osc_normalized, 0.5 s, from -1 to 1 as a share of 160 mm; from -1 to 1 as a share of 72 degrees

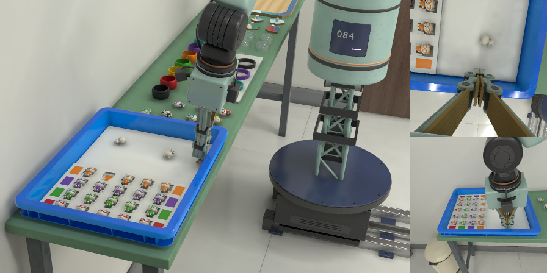R 942 -283 55, -10 -15 -98, -100 1 10, 0. Camera 2162 67 847, -83 -23 -51, -28 96 3

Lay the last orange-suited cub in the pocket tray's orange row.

[-0.017, -0.030, -0.041, 0.000, 0.000, 0.000, 1.00]
